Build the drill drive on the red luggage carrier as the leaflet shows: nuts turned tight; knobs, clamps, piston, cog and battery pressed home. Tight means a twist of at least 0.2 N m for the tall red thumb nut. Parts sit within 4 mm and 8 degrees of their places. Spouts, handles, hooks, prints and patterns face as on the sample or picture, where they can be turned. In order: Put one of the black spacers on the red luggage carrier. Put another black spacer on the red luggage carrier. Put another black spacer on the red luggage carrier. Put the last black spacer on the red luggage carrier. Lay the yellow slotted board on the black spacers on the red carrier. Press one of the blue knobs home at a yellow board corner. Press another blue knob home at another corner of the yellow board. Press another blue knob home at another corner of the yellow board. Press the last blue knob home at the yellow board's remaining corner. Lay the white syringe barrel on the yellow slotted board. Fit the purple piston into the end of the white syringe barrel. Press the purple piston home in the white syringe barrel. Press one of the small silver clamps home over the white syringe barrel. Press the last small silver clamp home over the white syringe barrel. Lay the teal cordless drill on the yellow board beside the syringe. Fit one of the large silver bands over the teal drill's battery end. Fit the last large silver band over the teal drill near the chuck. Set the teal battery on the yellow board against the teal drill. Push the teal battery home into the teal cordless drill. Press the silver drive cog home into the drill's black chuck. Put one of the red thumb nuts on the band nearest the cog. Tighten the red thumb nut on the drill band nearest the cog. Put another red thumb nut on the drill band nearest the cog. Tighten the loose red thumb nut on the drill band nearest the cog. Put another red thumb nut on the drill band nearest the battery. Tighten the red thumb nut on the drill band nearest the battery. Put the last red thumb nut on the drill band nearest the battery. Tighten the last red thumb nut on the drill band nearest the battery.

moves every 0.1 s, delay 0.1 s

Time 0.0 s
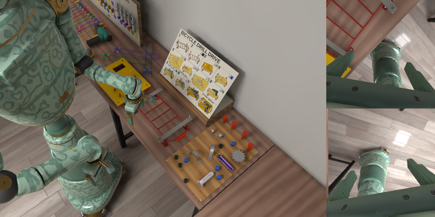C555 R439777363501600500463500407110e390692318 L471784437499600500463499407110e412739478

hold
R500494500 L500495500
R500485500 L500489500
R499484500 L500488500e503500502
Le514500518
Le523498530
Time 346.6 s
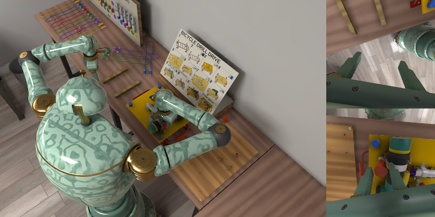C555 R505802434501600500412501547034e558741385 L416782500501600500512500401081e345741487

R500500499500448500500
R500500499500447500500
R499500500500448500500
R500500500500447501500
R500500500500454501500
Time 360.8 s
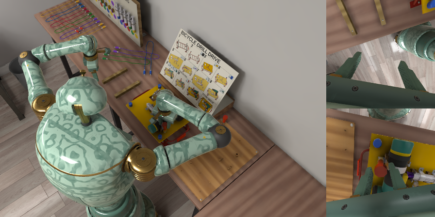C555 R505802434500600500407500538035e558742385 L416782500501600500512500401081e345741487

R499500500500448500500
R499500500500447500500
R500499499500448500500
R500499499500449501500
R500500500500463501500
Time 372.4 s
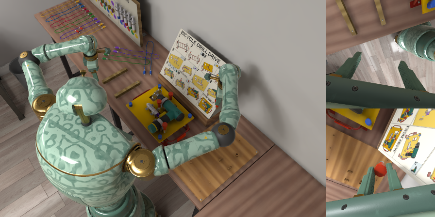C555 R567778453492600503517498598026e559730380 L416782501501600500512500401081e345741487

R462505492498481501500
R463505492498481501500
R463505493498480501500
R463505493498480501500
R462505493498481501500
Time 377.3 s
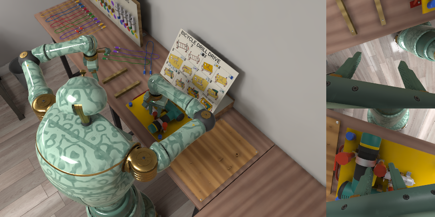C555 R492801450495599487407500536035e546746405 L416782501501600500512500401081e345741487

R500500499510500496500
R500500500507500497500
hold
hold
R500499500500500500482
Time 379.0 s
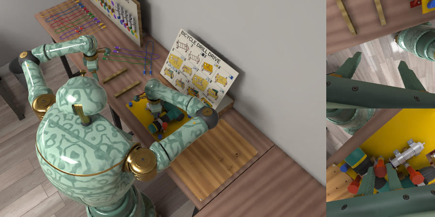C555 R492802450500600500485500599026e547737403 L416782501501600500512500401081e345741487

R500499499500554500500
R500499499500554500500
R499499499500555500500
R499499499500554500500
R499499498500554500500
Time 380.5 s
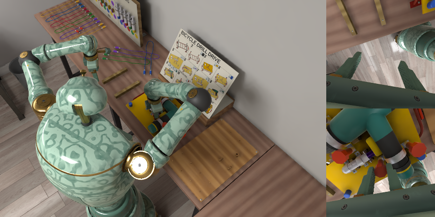C555 R493802450501600500524500403026e535708406 L416782501501600500512500401081e345741487

R498499499500518500500
R498499499500504500500
hold
R498499499500500500510
R498499499500500500509
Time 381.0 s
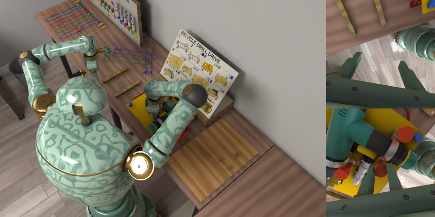C555 R493802450501600500488501401026e532704406 L416782501501600500512500401081e345741487

R499499499500499500500
R500500500500485500500
R500500500499465500500
R500500499500452500500
R500500499500447500500
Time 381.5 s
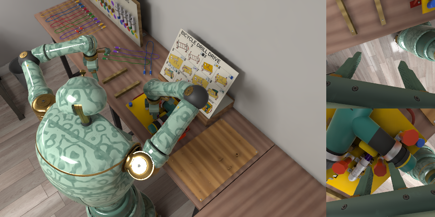C555 R492802450501600500511500401035e534707406 L416782501501600500512500401081e345741487

R500500499500448500500
R500500500500448500500
R500500500500448500500
R500500500500448500500
R500499499500447500500
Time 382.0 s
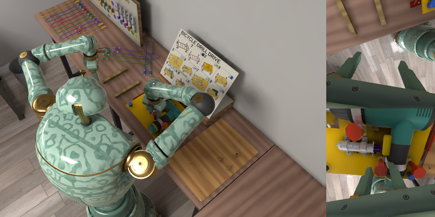C555 R492802450500600500589500454035e541717405 L416782501501600500512500401081e345741487

R500499499500447500500
R500500499500447500500
R500500500500448500500
R500500500500448500500
R500500500500447500500
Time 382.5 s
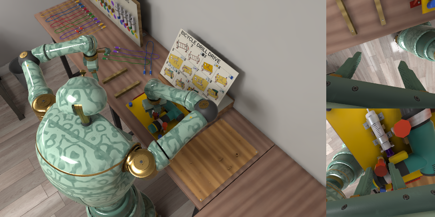C555 R492802450500600500588500548035e545726404 L416782501501600500512500401081e345741487

R499500499500447500500
R499500499500447500500
R500500500500448500500
R500500500500448500500
R500500499500448500500
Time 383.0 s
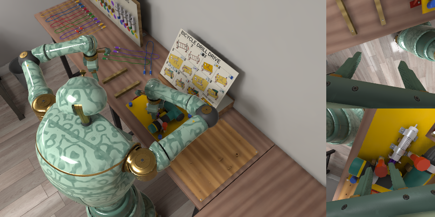C555 R492802450500600500508500600035e547735403 L416782501501600500512500401081e345741487

R500500499500447500500
R500500500501448500500
R500500500501448500500
R500499499500447500500e500519499
R500499499500448500500
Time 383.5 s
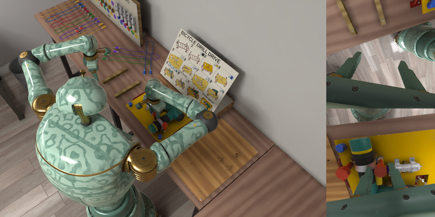C555 R492802450500600500421500562035e548744403 L416782501501600500512500401081e345741487

R500500500500448500500
R500500500500448500500
R499500500500447500500
R499500499500448500500
R500500499500461500500
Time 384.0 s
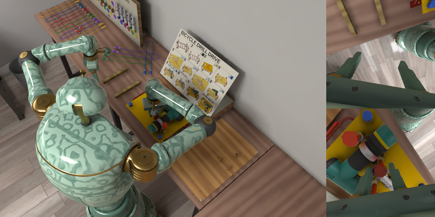C555 R492802450500600500402500479035e547753402 L416782501501600500512500401081e345741487

R500500499500482500500
R500499500500496500500
R500499500500500500482
hold
hold
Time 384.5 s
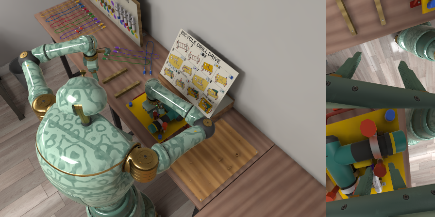C555 R492802450500600500421500438030e547756402 L416782501501600500512500401081e345741487

R499500499
hold
R499500499500514500500
R499500499500535500500
R499500499500548500500e502488500
R499500499500552500500
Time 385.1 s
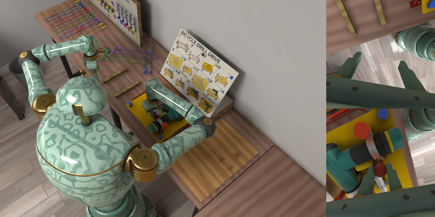C555 R493802450500600500409500459026e547753402 L416782501501600500512500401081e345741487

R499500499500553500500
R499500499500553500500
R499500499500553500500
R499500499500553500500
R499500499500553499500
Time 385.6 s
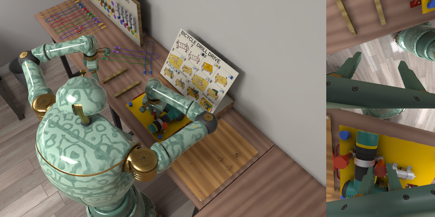C555 R493802450500600500415500552026e548745403 L416782501501600500512500401081e345741487

R499500499500552499500
R499500499500552500500
R499500499500553500500
R499500499500553500500
R499500499500553500500e498488501
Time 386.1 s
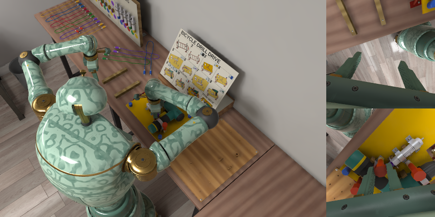C555 R493802450500600500496500600026e547736403 L416782501501600500512500401081e345741487

R499500499500553500500
R499500499500553500500
R499500499500553500500
R499500499500552500500
R499500499500552500500
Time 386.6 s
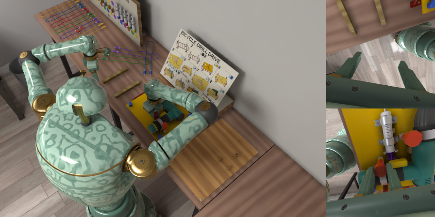C555 R493802450500600500575499566026e545728404 L416782501501600500512500401081e345741487

R499500499500553500500
R499500499500553500500
R499500499500553500500
R499500499500552500500
R499500499500553500500
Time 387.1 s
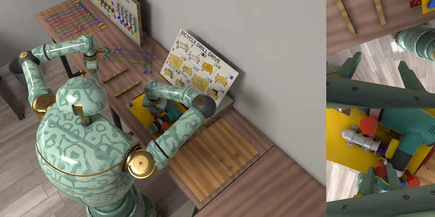C555 R493802450501600500594500466026e542719405 L416782501501600500512500401081e345741487

R499500499500553500500
R499499499500553500500
R499499499500552500500
R499499499500552500500
R499499499500539500500
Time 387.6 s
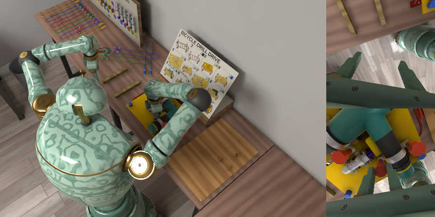C555 R493802450501600500523500403026e536709406 L416782501501600500512500401081e345741487

R499499499500518500500
hold
hold
R499499499500500500510
R499499499500500500509
